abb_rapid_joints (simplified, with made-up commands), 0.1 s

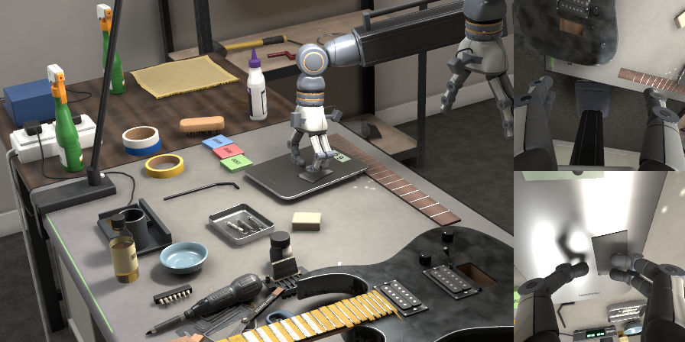R joints 30 81 276 11 -75 -119, 692 -495 27, 19 10 -98, 6 99 12, 26, tips 0 -22 130, 12 21 130, -12 21 131. L joints -20 103 245 0 -103 110, 659 -57 275, 0 0 -100, 0 -100 0, 126, tips 0 75 145, 12 -74 147, -12 -74 147. Torso joints 668. Camera 1753 818 890, -51 -73 -45, -79 60 -7
T_ROB_R: MoveAbsJ [30.4,81.4,276.4,11.1,-74.9,-118.6], v10, fine, tool0;
T_ROB_R: g_MoveTo 26.4;
T_ROB_R: Set_thumb [0.0,-22.4,129.6];
T_ROB_R: Set_index [11.5,21.3,130.4];
T_ROB_R: Set_middle [-11.5,20.9,130.7];
T_ROB_L: MoveAbsJ [-20.4,102.9,245.4,0.0,-103.0,110.4], v10, fine, tool0;
T_ROB_L: g_MoveTo 126.1;
T_ROB_L: Set_thumb [0.0,75.2,145.4];
T_ROB_L: Set_index [11.5,-74.1,146.5];
T_ROB_L: Set_middle [-11.5,-74.1,146.5];
Set_torso [668.0];

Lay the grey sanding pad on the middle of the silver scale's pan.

T_ROB_R: MoveAbsJ [30.5,81.7,276.5,9.7,-74.5,-118.0], v60, fine, tool0;
T_ROB_R: g_MoveTo 48.2;
T_ROB_R: Set_thumb [0.0,-33.4,130.2];
T_ROB_R: Set_index [11.5,32.3,130.3];
T_ROB_R: Set_middle [-11.5,31.7,130.7];
